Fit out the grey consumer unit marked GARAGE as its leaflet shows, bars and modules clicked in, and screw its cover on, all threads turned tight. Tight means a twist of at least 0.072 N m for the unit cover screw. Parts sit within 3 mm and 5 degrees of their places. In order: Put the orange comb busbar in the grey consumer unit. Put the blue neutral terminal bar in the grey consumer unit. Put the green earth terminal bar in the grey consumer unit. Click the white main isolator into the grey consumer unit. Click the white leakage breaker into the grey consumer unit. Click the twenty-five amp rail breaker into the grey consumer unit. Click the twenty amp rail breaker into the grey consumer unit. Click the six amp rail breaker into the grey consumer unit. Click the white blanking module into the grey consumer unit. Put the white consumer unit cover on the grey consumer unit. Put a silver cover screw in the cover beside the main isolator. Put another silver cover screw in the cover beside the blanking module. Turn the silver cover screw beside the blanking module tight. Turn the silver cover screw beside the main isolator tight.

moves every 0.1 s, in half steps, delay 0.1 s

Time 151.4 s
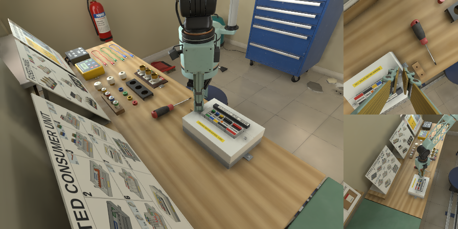C543 R511612379501600500493500600013e520449467

R502500493500418500500
R503500495500420500494
R500500497500468500500
R498500501498532501500
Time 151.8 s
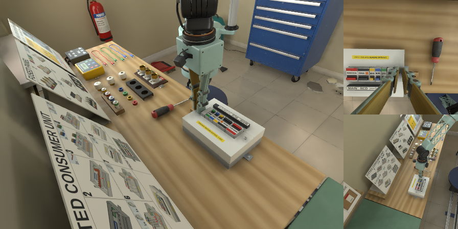C543 R512612378500600501448500585008e520450466

R498500507500572500500
R498500507500584500500
R499500508500586500500
R499500508500584500500
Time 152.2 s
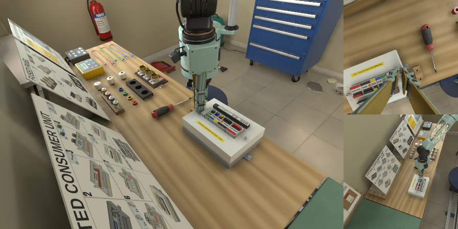C543 R511612379500600500494501600008e520449467

R501500507502582499500
R501500507503582500500
R502500506503582500500
R503500507502582499500
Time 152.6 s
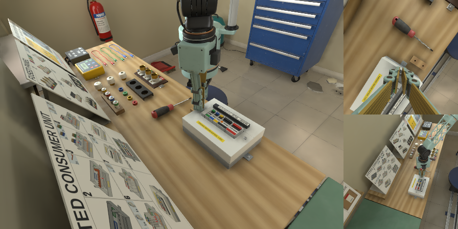C543 R512612380500600499559501581008e520448468

R505500506502582499500
R505500506502582499500
R505498503502582499500
R505498503502582499500
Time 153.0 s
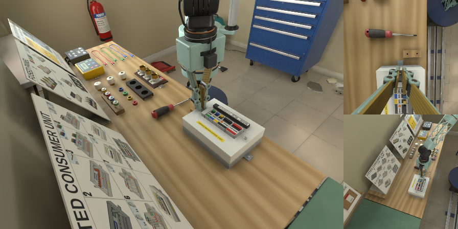C543 R513612381500600499592501539008e521448469

R505498503502582499500
R507498502502582499500
R506498501502582499500
R506498501500582500500
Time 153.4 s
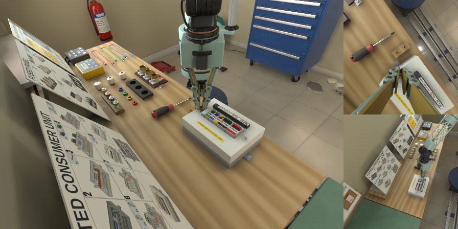C543 R514612381500600500598500479008e522448468

R504498499500582500500
R504498499499582498500
R503498500500552497505
R500498503502488499500
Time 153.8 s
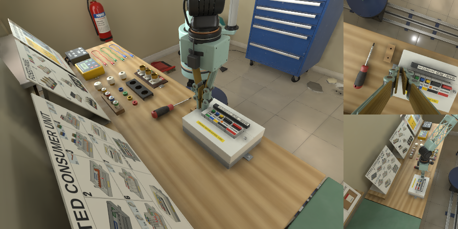C543 R515612380500600499568500427008e522448468

R495498507500436500500
R494500505500418500500
R494502502500416500500
R496502501500418500500
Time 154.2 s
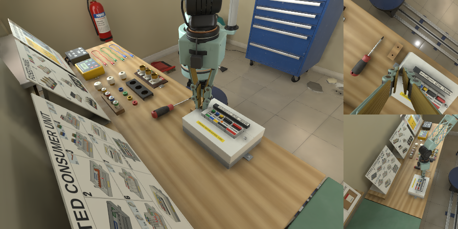C543 R514612381500600500596500472013e521448469

R494500502500418500500
R494500499500418500500
R493500498500418500500
R493500498500418500500
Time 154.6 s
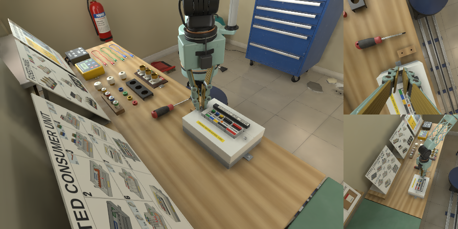C543 R513612381500600500597500525013e521448469

R495500497500418500500
R495500497500418500500
R495500494501420502500
R495500494500420500500
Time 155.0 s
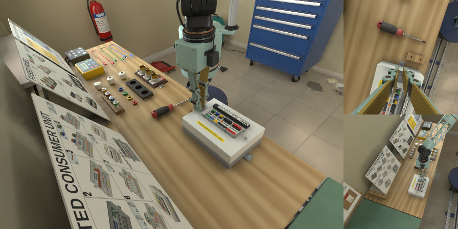C543 R511612380500600500559500581013e520448468

R498500494500418500500
R496500495498418501500
R501502494498418501500
R501500494500418500500
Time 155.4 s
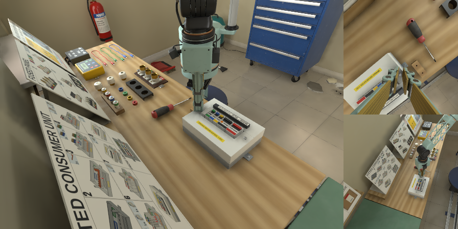C543 R511612379500600500510500600013e520449467

R502500493500418500500
R501500494500418500500
R502500496500434500494
R502500499500494500500
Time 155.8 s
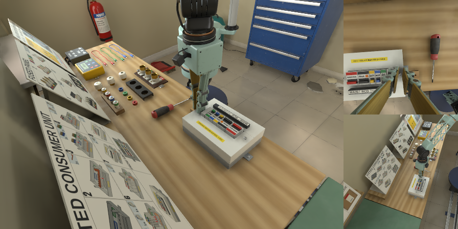C543 R511612378500600500448500585013e520450466

R500500503500552500500
R498500507500580500500
R498500507500584500500
R499500508500584500500
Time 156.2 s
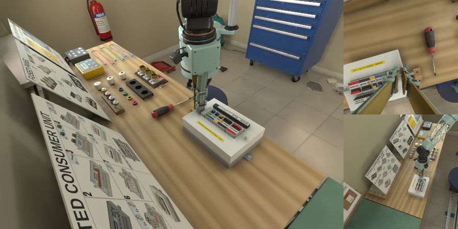C543 R511612379500600500492500600007e520449467

R499500508500584500500
R501500507502582499500
R502500506502582499500
R502500506503582500500
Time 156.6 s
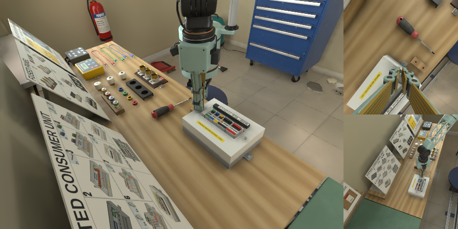C543 R512612380501600499552501586007e520448468

R503500507503582500500
R505500506502580499500
R504500505502580499500
R505500503502582499500
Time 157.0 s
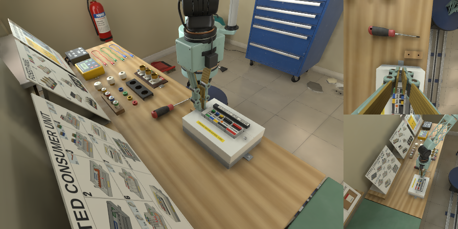C543 R513612381500600499591500541007e521448468

R505500503502582499500
R507500502500582500500
R506500501502582499500
R506500501502582499500
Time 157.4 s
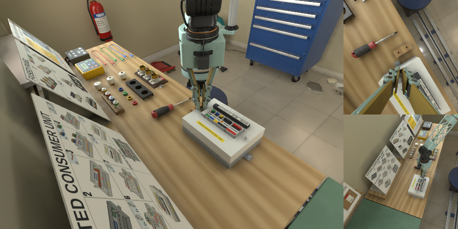C543 R514612381499600500598500480007e522448468

R504500499502582499500
R504500499500580500500
R504500499499578498500
R503500500499554498500
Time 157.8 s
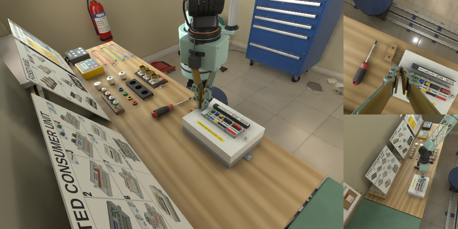C543 R515612380499600500570500428007e522448468

R501500502500522500500
hold
R500500503502500499500
hold
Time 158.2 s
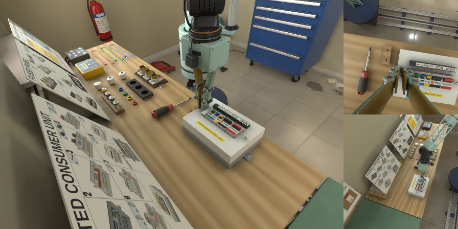C543 R515612380499600499562500421007e522448468

hold
R498500504500464500505
R495500507500430500500
R495500507501416502500
